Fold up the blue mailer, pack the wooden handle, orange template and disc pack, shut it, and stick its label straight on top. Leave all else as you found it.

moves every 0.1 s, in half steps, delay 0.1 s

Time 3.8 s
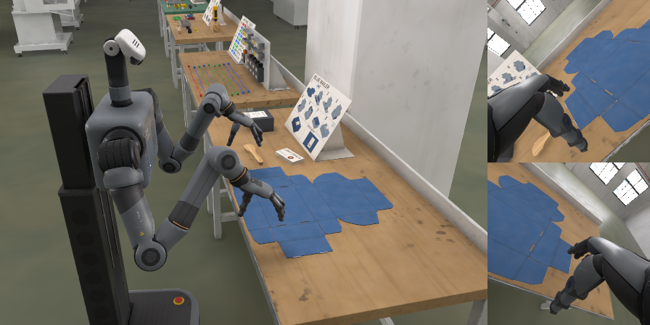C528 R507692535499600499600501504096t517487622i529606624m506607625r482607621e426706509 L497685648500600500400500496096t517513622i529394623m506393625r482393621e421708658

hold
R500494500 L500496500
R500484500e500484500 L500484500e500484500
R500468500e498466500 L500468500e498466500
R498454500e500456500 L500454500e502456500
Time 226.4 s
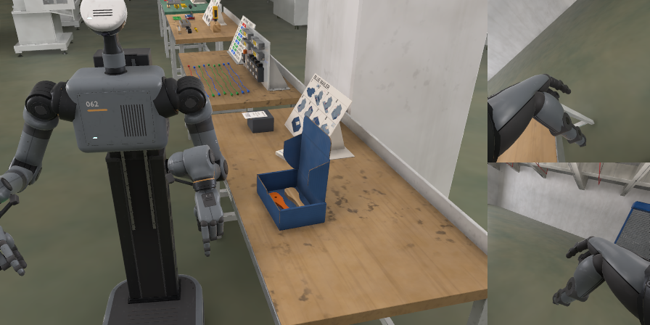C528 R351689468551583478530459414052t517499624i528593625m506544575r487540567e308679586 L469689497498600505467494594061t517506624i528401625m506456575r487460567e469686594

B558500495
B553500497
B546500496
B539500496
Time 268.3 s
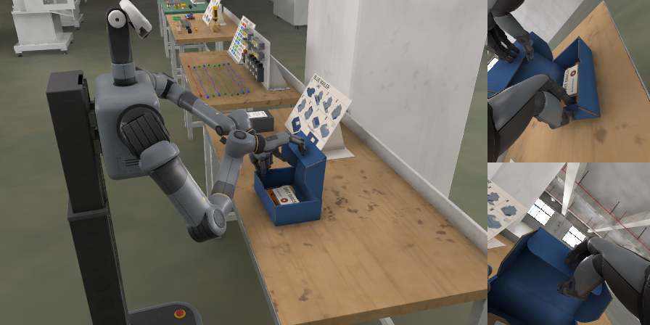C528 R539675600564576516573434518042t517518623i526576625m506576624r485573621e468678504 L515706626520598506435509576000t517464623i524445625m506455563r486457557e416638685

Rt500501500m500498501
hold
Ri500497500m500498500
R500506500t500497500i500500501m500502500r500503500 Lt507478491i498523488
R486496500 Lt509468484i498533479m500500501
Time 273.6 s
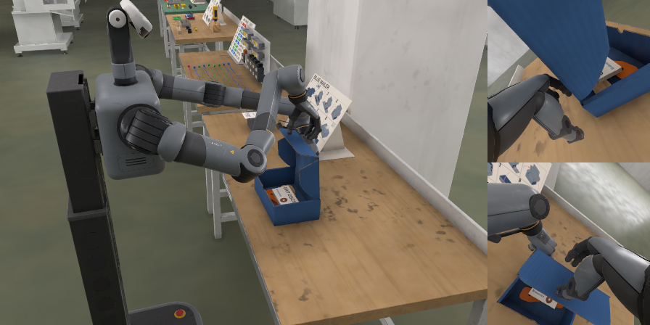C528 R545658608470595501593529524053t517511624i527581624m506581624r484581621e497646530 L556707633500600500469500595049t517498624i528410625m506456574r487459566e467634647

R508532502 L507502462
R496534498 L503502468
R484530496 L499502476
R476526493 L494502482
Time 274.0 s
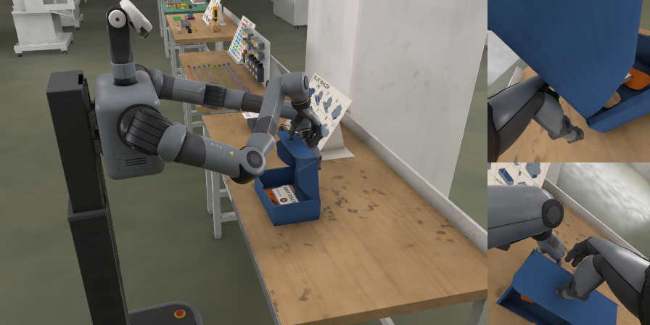C528 R545664609468595501592531524053t517511624i527581624m506581624r484581621e496647530 L557708625500600500469500595049t517498624i528410625m506456574r487459566e468635645

R470528493 L492502482
R460532491500502492500 L492504484
R454536489502502486500t500502499 L492504488
R458536489504502482500 L494502492
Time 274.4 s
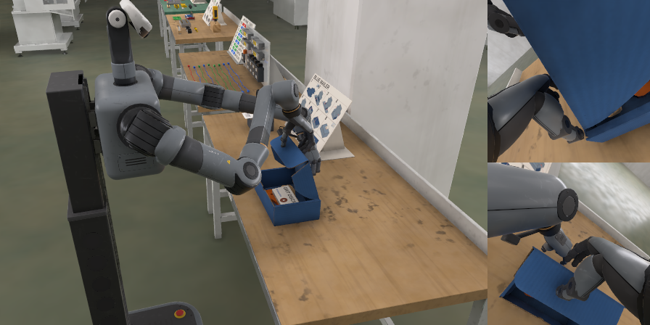C528 R538670607472596502593527524053t516511624i527581624m506581624r484581621e493654527 L555709621500600500469500595049t517498624i528410625m506456574r487459566e466636648

R468530491504502480500
R472528493504502478500t501502500
R474528495504502478500
R478530496504502480500t501502501
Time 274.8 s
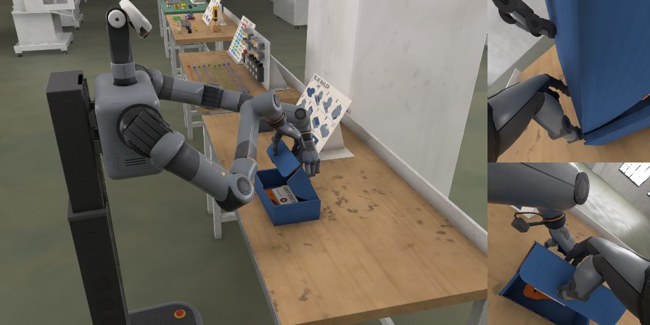C528 R532676605487599506597511523052t517513623i527581624m506581624r484581621e488663519 L555709621500600500469500595049t517498624i528410625m506456574r487459566e466637649

R480530496504502480500m500500501
R480530496504502480500
R480534496504502480500
R482540496504502478500m500499500
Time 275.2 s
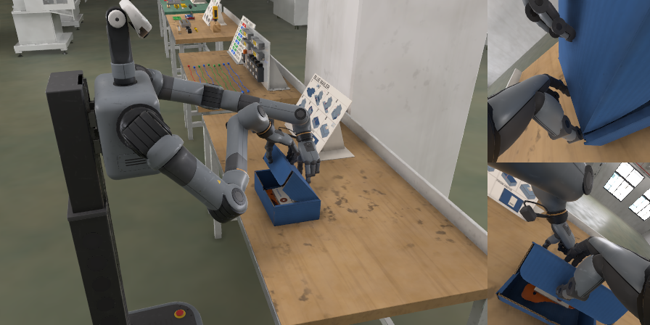C528 R527682604502600509597496522053t517512624i527581624m506582625r484581621e483668513 L555709621500600500469500595049t517498624i528410625m506456574r487459566e466637649

R484542496504502478500
R490530498504502486500
Rm500498500
R502508502500500500500t501504500
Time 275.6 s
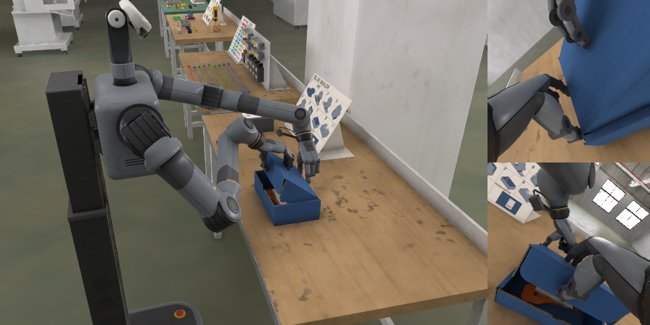C528 R525688604515598512596483521054t517511624i527581624m506582625r484581621e479671507 L555709621500600500469500595049t517498624i528410625m506456574r487459566e466637649

R502506502i500498500m500499500r500495500
Rt501508499i500496500m500498499
Rr500499500
Rm500498500 L500500502
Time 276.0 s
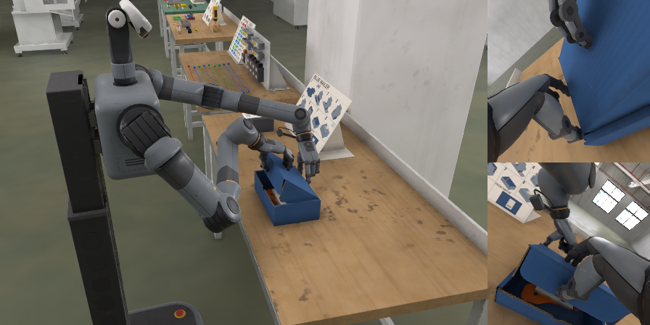C528 R525688604515598512596482521053t517511624i527579624m506582624r484580621e479671507 L555709621500600500469500595049t517498624i528410625m506456574r487459566e466637649

Rr500499500
Rt501505500 L500500502
Rt501503500i500499500
Rt501502500
Rm500499500
R498510498500502496500t501502500i500501500
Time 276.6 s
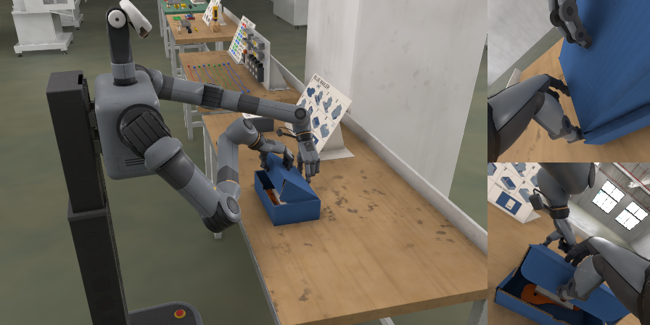C528 R525688604516598512596482521052t517512623i526579624m506582624r484580621e479671507 L555709621500600500469500595049t517498624i528410625m506456574r487459566e466637649

R490522494502502490500
R488530492504502484500t500502500
R488532492504504482500t500504500i500499500r500500499 L502500498
R490530492504504484500t501508500i500497500m500497500
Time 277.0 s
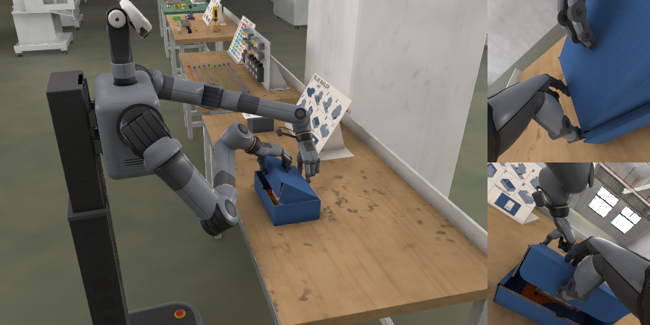C528 R523691603523596514595475520055t517510623i527580624m506583624r484581621e476673504 L555709621500600500469500595049t517498624i528410625m506456574r487459566e466637649

R490530492504504484500t501509500
R490528494502502490500r500499500
R494526496500500502500m500495500
R498520498498500512500i500497500m500495500
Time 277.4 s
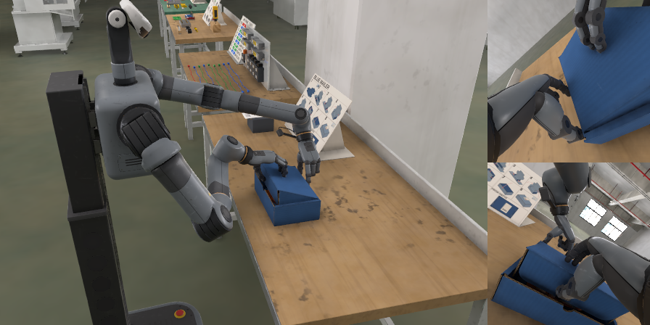C528 R521696602535592516591463518054t517512624i527580625m506584625r484582621e473675501 L555709621500600500469500595049t517498624i528410625m506456574r487459566e466637648

R500516498496500520500
R502514498496500518500
R502510498498500510500t500504500m500496500
Rt500503500i500501500 L500502502
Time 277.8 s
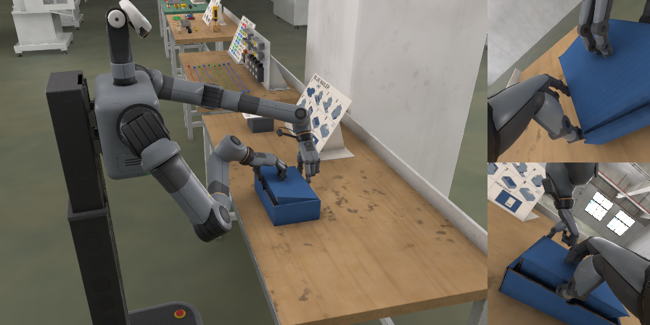C528 R520699602526595515594472519052t517512624i526578625m506585625r484581621e472675502 L555708621500600500469500595049t517498624i528410625m506456574r487459566e466637648

R502508500t500502500
hold
hold
Rt500505500i500499500
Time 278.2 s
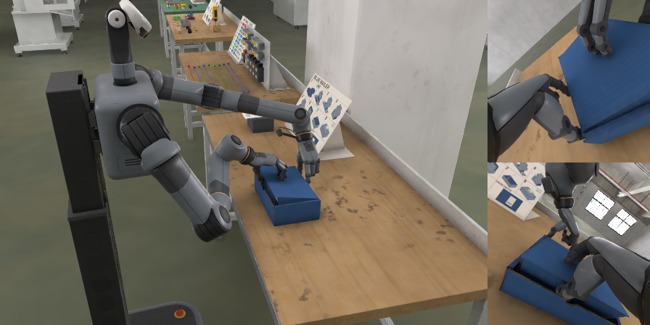C528 R520699602525596514594472519053t517512624i526578625m506585625r484581621e472675502 L555709621500600500469500595049t517498624i528410625m506456574r487459566e466637649

R504508500498500508500t500506500m500495500
R504506502496498518500
R504504502493498528500t500506499
R504500504493498532500t500508499i500499500r500499500
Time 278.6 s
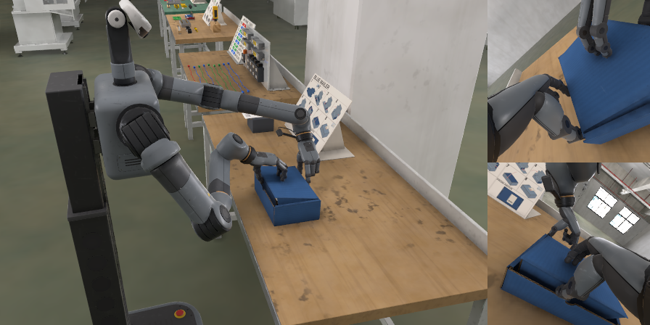C528 R520699602521597513595477520054t517511624i526578625m506585625r484581621e473675503 L555709621500600500469500595049t517498624i528410625m506456574r487459566e466637649

R506498504493498534500t501513498i500497499m500492499
R506496504493496532500t501517498i500495499r500498500
R508496504493496530500t501514499i500497500
R512494502493498530500t500505500m500496500r500499500 L500500500
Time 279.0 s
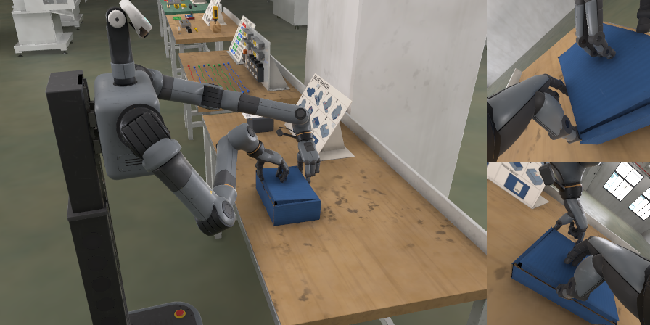C528 R519698602498600508598500522044t517517623i526575624m506581624r484580621e475674508 L555709621500600500469500595049t517498624i528410625m506456574r487459566e466637649

R510496500495498524500t500501500i500499500m500497500r500499500
R502508500500500504500t499491501i501506500m500502501r500501500
R498516500502502488500t500490500i501507500m500505501r500502500
R498516498502502488500t500491501 L500500498
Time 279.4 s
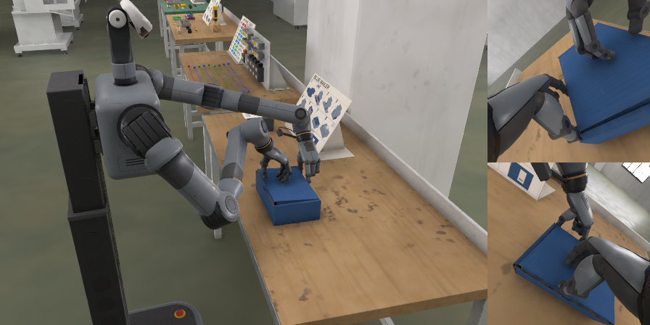C528 R521698603484599505596514523038t517521623i526574624m506577624r485579621e477673511 L555709621500600500469500595049t517498624i528410625m506456574r487459566e466637649

Rt500496500m500506501r500502500
Rm500505501e504498494
Rm500505501
hold
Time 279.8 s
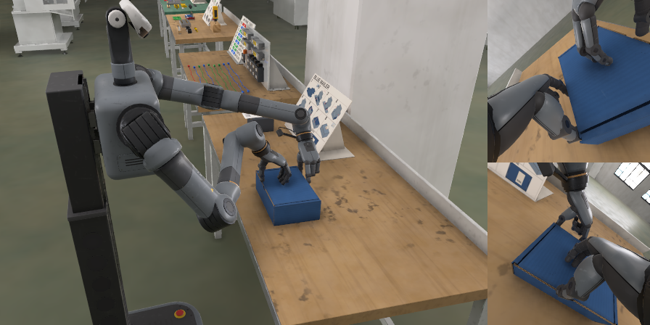C528 R521700603490599506597509522051t517513623i527580624m506580624r484581621e476673510 L555709621500600500469500595049t517498624i528410625m506456574r487459566e466637648

Rm500504501
R500504500500500498500
R500510502502500492500m500503501 L500500500
R498516504502500490500
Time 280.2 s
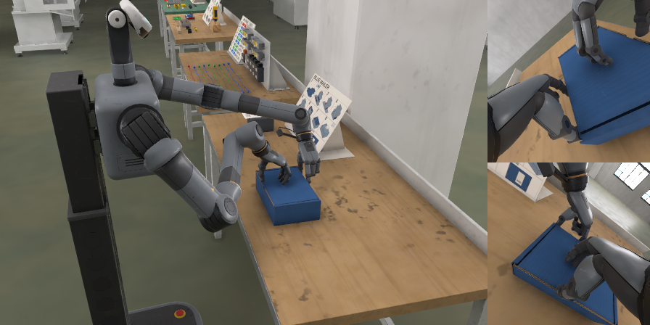C528 R521700603490599507597508522052t517513623i527580624m506582624r484581621e476673509 L555709621500600500469500595049t517498624i528410625m506456574r487459566e466637649

R498516502
R498516502 L500500500
R498516502
Rm500503502
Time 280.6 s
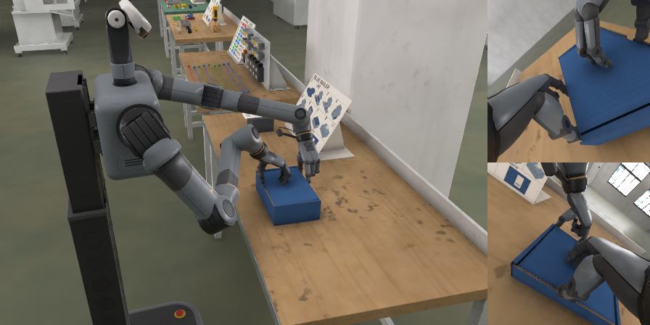C528 R521701603496600508598502522052t517513623i527580624m506581624r484581621e476674508 L555708621500600500469500595049t517498624i528410625m506456574r487459566e466637649

hold
hold
R500476494500498504500t500505500i500495500m500497501r500495500 L502478512t500495500i499505500
R504442486500494504500m500496501 L499454526t500492500i499508500
R515432470502482500500t500505500r500495500 L491444534500496498500t500488500i499513500
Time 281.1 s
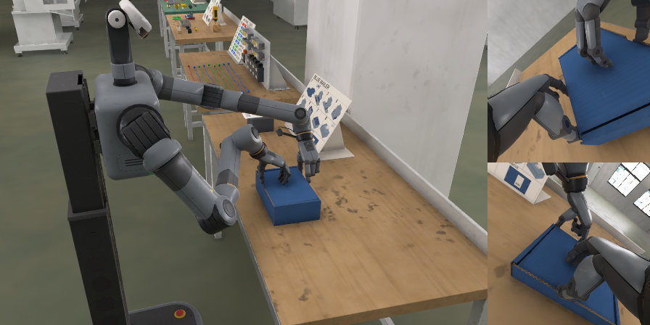C528 R521700602496600507597502522051t517513623i527579624m506582625r484580621e476674508 L555707621500600500469500595047t517497624i527410625m506456574r487459566e465637650

R519448452500470498500t500504500i500496500m500495500r500496500 L479448534498490498500t500489500i499511500
R523464439500464498500t500502500i500499500m500499500 L471452533496488500500t500492500i499505500
R530472433500462496500t501513498i499493499m500496499r500498500e510472420 L467454535496488500500t500499500i500503500
R532476433500462496500t500499500i500501500m500499500 L465460537496488500500t501500500
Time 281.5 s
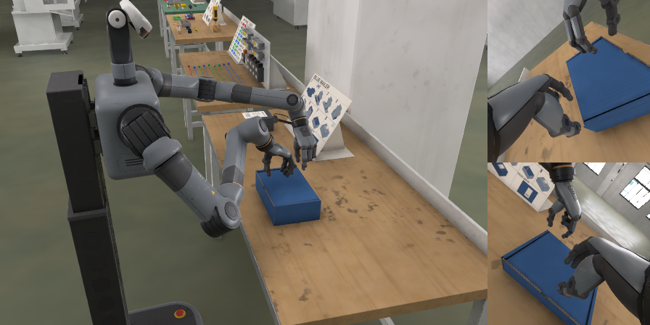C528 R525688593495600507591501541040t517519623i526574624m506576625r485575621e478670498 L551695629501600499463502593028t517485624i526423625m506456574r487459566e458633662

R531476435498462498500t500509498i500495499m500496499 L463462539494488500500t500497500i499504500e451480553
R529474435498462498500t499496501i500502501m500499500 L461466541494486498500i499505500
R530474433500462496500 L461470545494484498500t500496500i500505500
R530476433500462496500t500495501 L459478547494484498500t500496500
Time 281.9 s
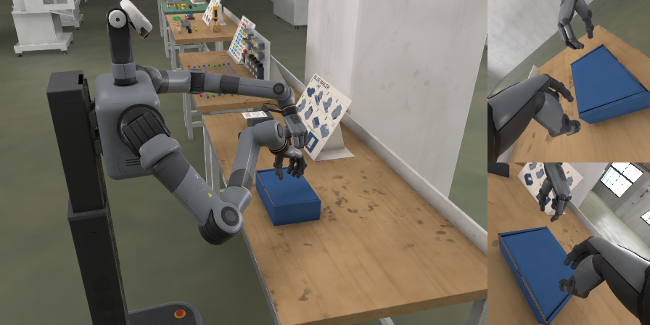C528 R532683578496600505576500565030t517525622i526571624m506573624r485574621e479663482 L544687638503600496455505589024t517482624i526427625m506456574r487459566e447629674

R529476435500464496500 L459482549494484498500t500496500
R529476435500464496500 L459486551494484498500t500494499i499506499
R530476433498462496500 L459486553494482498500t500499500i500501500
R530476433498462498500 L459486553494482498500t500496499i500504499e441478527
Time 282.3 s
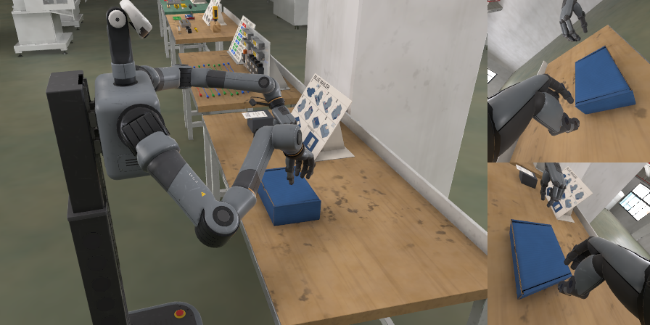C528 R538678564498600504555497584036t517520623i526573625m506573624r485574621e478655470 L535682648506599492444510582018t517478623i526431625m506456574r487459566e433627683

R527476439500466498500 L461488547496484496500t500501500i500497500e443474523
R519484462500478498500 L477492529498490498500
L492498510i500497501
hold
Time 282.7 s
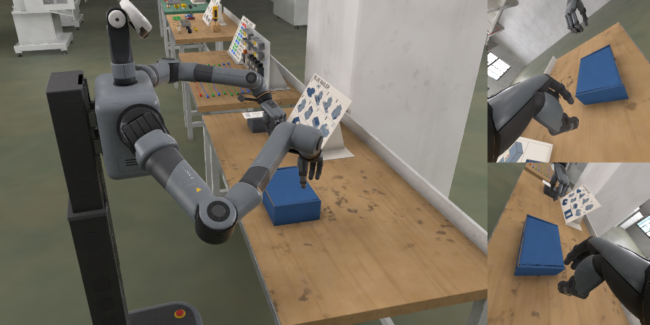C528 R544673552499600504533497594036t517520623i526573625m506573624r485574621e478648465 L527680658509599490435514575016t517476623i526431624m506456574r487459566e422623688

R500502500
hold
L502496500500500498500
L510488500498498496500
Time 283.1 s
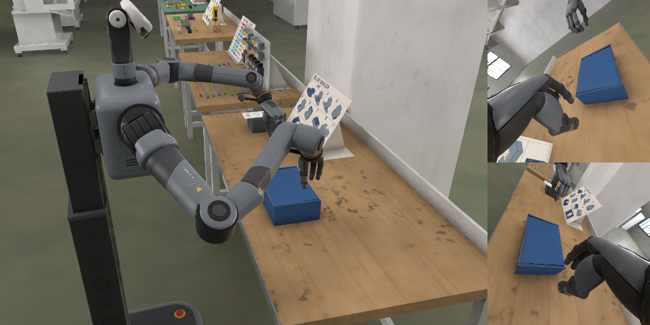C528 R544673552499600504533497594036t517520623i526573625m506573624r485574621e478648465 L527680658509599490435514575017t517477623i526430625m506456574r487459566e422623688

L520480500496496492500e502510498
L532470503494496488500e502518496
L538460507492492484500e506526494
L544448513490490480500e502526494
